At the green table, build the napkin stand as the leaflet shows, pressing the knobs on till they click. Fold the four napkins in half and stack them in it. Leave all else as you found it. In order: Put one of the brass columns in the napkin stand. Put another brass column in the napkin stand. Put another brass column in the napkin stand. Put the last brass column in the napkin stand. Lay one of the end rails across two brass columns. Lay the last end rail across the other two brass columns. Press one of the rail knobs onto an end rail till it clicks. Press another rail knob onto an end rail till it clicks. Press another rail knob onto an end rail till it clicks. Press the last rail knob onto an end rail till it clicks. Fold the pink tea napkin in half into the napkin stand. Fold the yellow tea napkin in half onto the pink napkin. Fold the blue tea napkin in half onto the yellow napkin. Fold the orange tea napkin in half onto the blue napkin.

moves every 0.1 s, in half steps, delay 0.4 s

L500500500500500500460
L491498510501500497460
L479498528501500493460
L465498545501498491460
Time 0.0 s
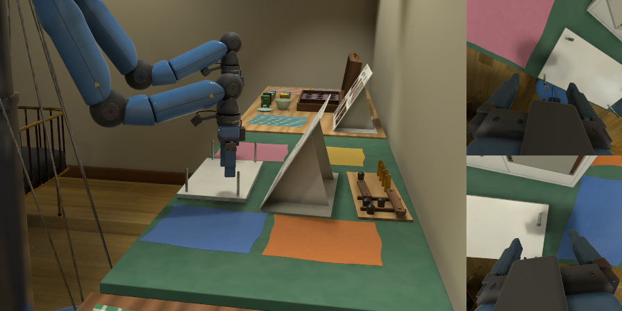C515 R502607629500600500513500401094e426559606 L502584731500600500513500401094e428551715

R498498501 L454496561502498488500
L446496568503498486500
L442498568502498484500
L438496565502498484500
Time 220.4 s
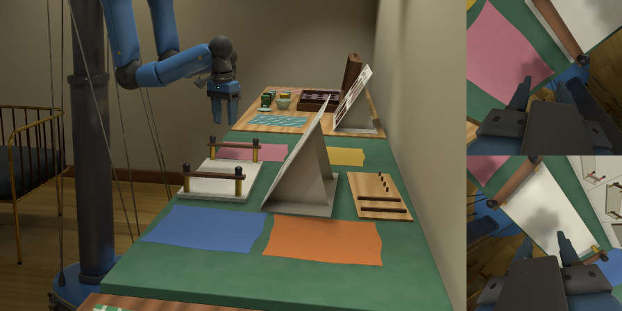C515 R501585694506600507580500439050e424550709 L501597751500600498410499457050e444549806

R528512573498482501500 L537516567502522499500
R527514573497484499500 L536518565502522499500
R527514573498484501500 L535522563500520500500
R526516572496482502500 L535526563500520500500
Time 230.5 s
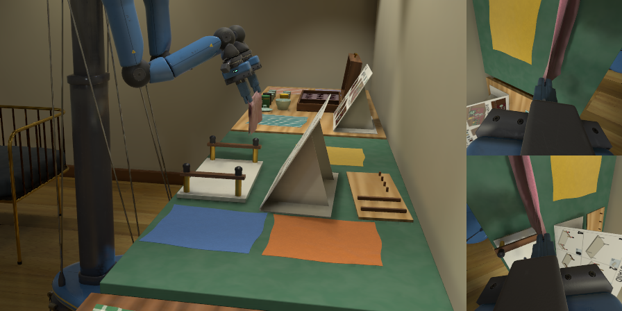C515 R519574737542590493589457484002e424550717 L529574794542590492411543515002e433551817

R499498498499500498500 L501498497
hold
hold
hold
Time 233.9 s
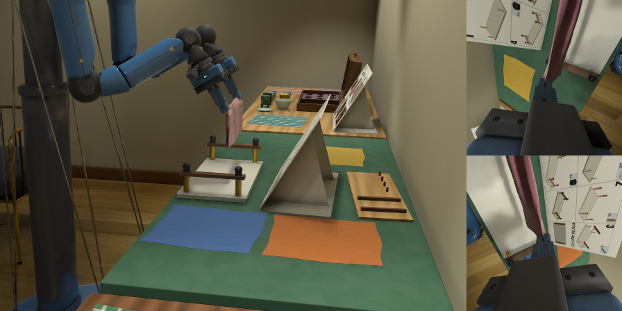C515 R499571661549587492586451486002e400550642 L508571718549587492414549514002e410551745

B499490501
hold
hold
hold
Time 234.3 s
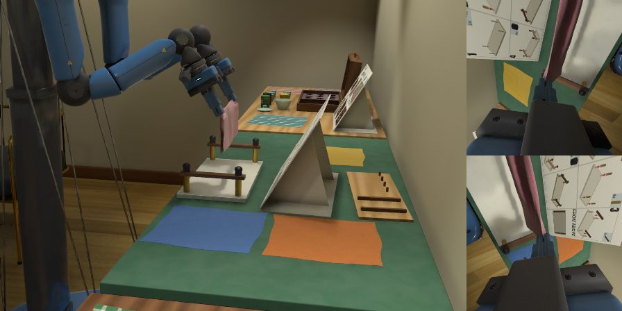C515 R496571650549587492586451486002e397550631 L505571707549587492414549514002e407551734

hold
hold
hold
hold
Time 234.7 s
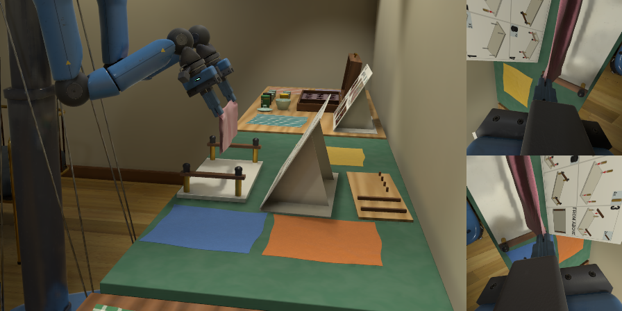C515 R496571651549587492586451486002e397550631 L505571707549587492414549513002e407551733

hold
hold
hold
hold
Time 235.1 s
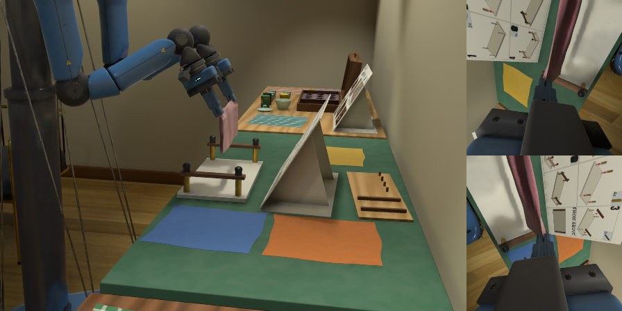C515 R496571650549587492586451486002e397550631 L505571707549587492414549513002e407551733

hold
hold
R506502498499500498500 L506504498501502497500
R512508497500502496500 L514508496
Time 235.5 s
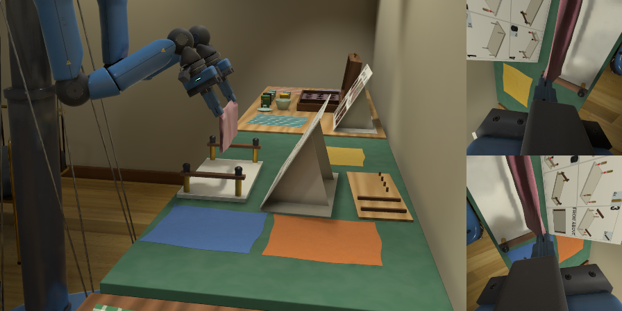C515 R496571650549587492586451486002e397550631 L505571707549587492414549513002e407551733

R521514498500502496500 L521514498500502496500
R524518496500502494500 L526518495500502494500
R528522495499500492500 L530522494499500492500
R527526493499500492500 L530526494498500490500
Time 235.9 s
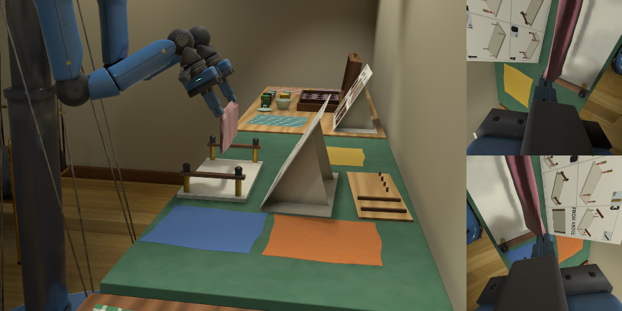C515 R497572650550586492585449486002e397550631 L507572706549587492415550514002e407551733

R526530494498500490500 L527530493498500490500
R524532496498500490500 L524532494498500490500
R522532495498500490500 L522532495498500490500
R520534496498500490500 L521534498498500490500
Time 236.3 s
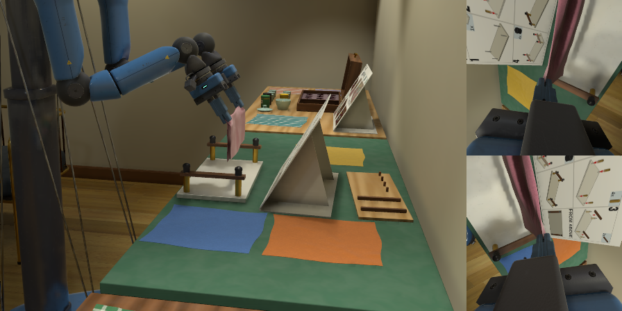C515 R503577649554584491582445485002e398550631 L513577705554584491418555515002e408551733

R516536497498500490500 L518536497498500490500
R516536497499500492500 L516536497498500490500
R512534497499500492500 L512534497499500492500
R510530498499500492500 L508530499500500494500
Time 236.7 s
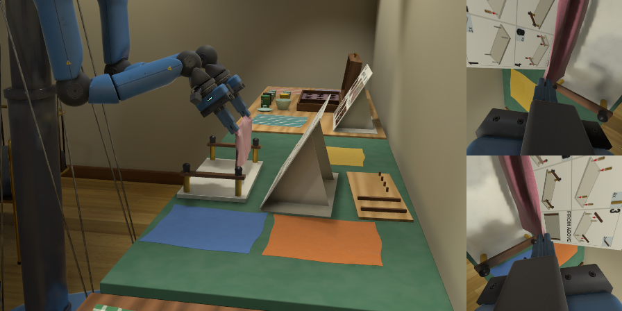C515 R508585648560579490578439486002e398550630 L518584704560579490422561514002e408551733

R506522498 L506522498500500494500
R502516499501500497500 L502514499
L500506500
R500502500499500498500
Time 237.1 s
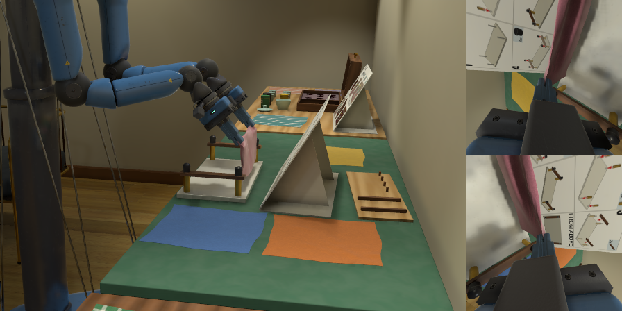C515 R512592647565575489574434487002e397550630 L521592704565576489426566513002e407551733

hold
hold
L500500500
hold
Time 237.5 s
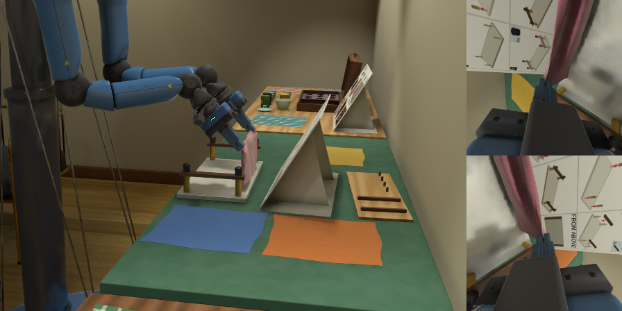C515 R512594647566574489573433487002e397551630 L522594703566575489427567513002e407551733

hold
hold
hold
R496502502 L496502502499502498500
R491506504 L493506503498502496500
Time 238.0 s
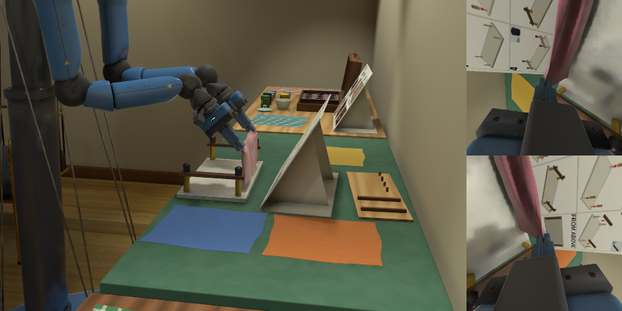C515 R512594647566574489573433487002e397551630 L522594703566575489427567513002e407551733

R487512505499500498500 L489512505500500496500
R483516507498500496500 L483516507500500496500
R479518507498500496500 L479520507498500496500
R478518505498500496500 L478520505498500496500
R477520503500500496500 L478520505500500496500
R478520505500500496500 L478520505500500496500
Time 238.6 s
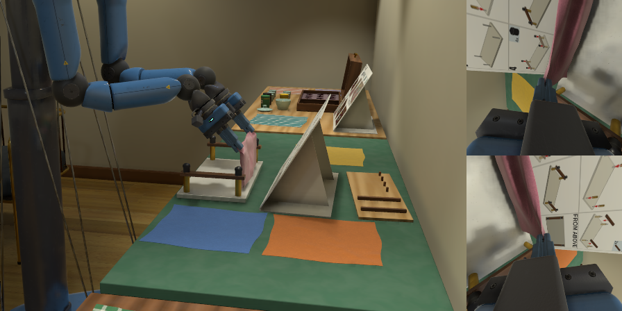C515 R510597648567574488572432487002e394551630 L520596704567573488428568513002e403551734

R478518505498500496500 L477518503498500496500
R481514501498500496500 L481514501
R486512502 L486512502499500498500
R490508502 L492508501
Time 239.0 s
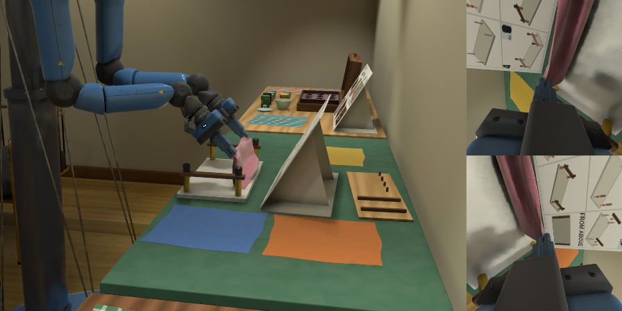C515 R505601649569571488570430487002e390551628 L515601705570571488430571513002e398551736

R496504502 L496504502
R498500501 L498500501
hold
hold
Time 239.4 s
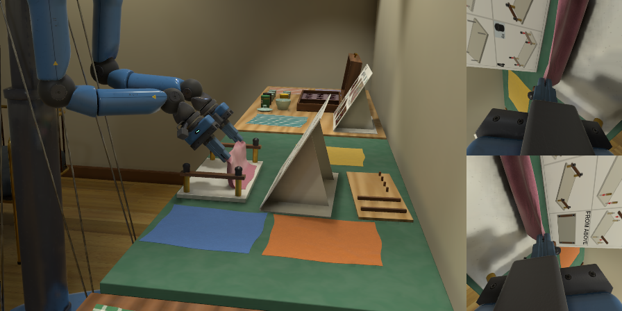C515 R501604650570570487569429488002e387551627 L511604706571569487432572512002e395550737

hold
hold
hold
hold
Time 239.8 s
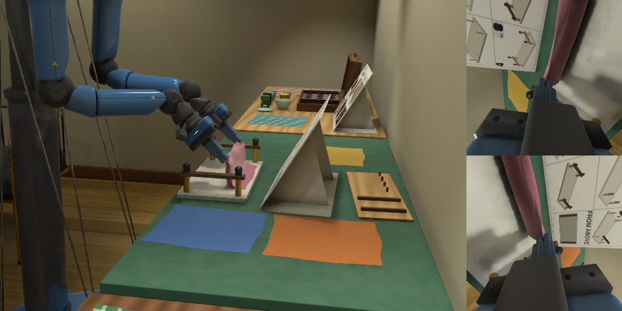C515 R501604650570570487569429488002e387551627 L511604706571569487432572512002e394550737

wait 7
R500500500
R496504500501500497500 L496504502
R491510499 L490508502
R484514503499500498500 L484514503501500497500
R479518502498500496500 L477518503
R476522504 L476520504498500496500
R474524505501500497500 L474524505
R473524503501500497500 L471524504500500496500
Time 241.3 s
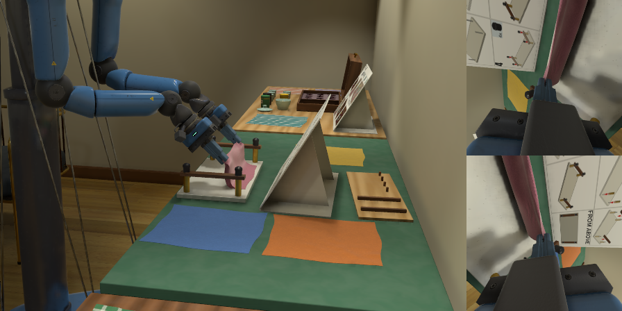C515 R500606650571569487568428488002e385551626 L510606706571569487432572512002e393550738

R473524503498500496500 L471524504
R473522503498500496500 L472524505499500498500
R471524504 L474522505499500498500
R471524504501500497500 L471524504498500496500
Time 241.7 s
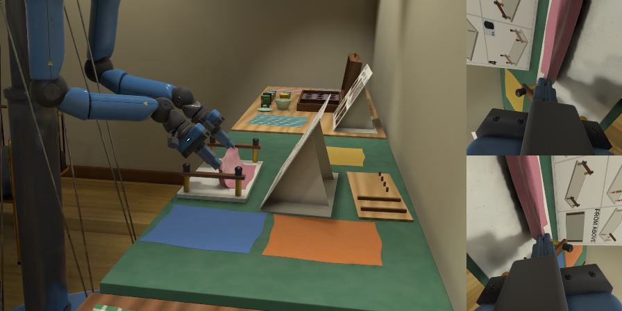C515 R494611650573568487567426488002e381551624 L504611707573568487434574512002e388549740

R474522505500500496500 L471522504
R476520504 L476520504501500497500
R477518503499500498500 L478518505501500497500
R484514503 L484512503
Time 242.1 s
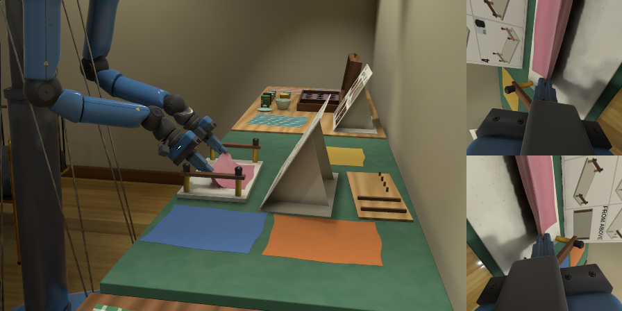C515 R488616651574566487565425488002e378550622 L498616708574566487435575512002e384548742

R490508502 L490508502499500498500
R494504500 L494506502
hold
hold
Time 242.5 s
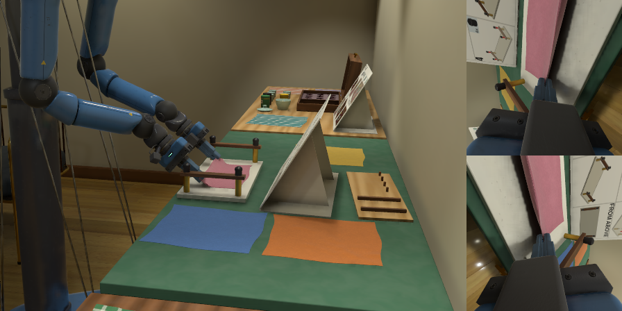C515 R483621652575564487563423489002e377550620 L493620709575565487437576512002e382547743

L500498500
hold
R500498500499500498500
hold
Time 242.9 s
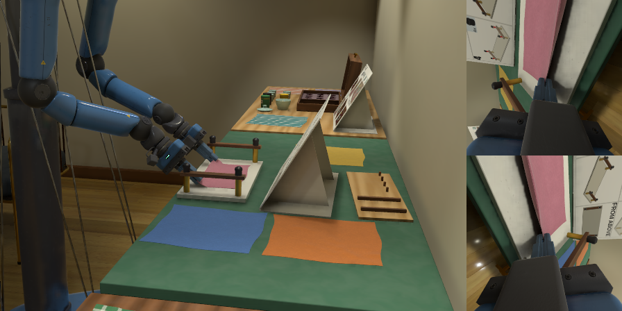C515 R482621652575564487563423489002e377550620 L492621709576564486437577512002e381547744

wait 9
R500500500500500500514 L500500500500500500514
hold
hold
hold
hold
hold
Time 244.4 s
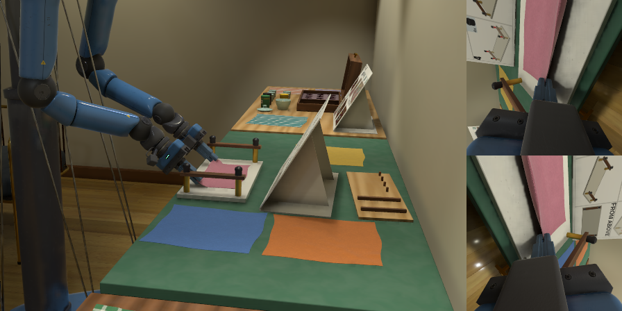C515 R482621652576564487563423489002e377550620 L492621709575564486437577512002e381547744

hold
hold
hold
hold
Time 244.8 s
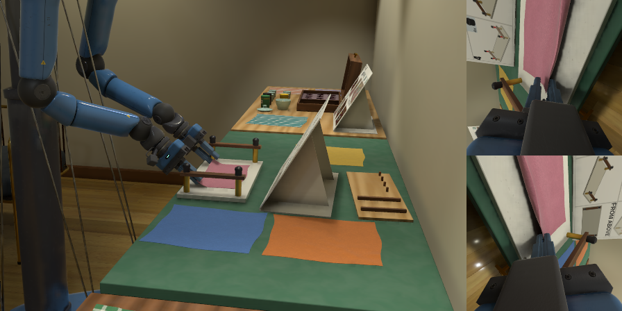C515 R482621652576564487563423489002e377550620 L492621709576564486437577512016e381547744

R494496500 L494496500
R486490502 L486490502500498500500
R476480504 L477478503
R470466506 L471466504
R472454505500500504500 L472456505500500504500
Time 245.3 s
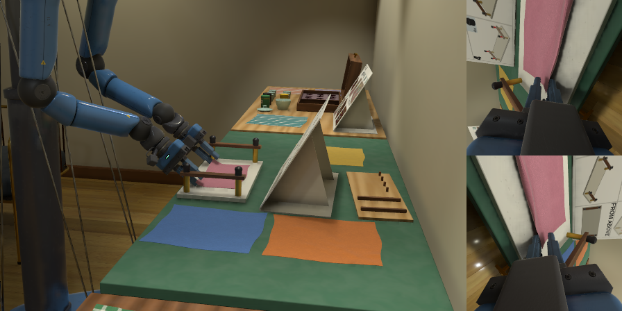C515 R482621652576564487563423489016e376550620 L491621709576564486437577512016e381547744

R478448505502500510500 L477448503502500510500
R486444504504500514500 L487442501503500512500
R496442502502500514500 L496440500502500514500
R502442499503500516534 L502442499503500516534
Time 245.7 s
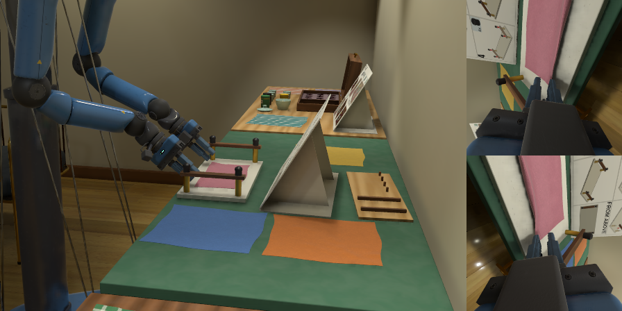C515 R476616653575564487563423489016e372549615 L486616710575565487436576511016e375544748

R506442500503500516500 L506444498503500518500
R509442501503500518500 L507444497503500518500
R511446500503500518500 L512446497503500518500
R517448499501500519500 L516448496502500521500
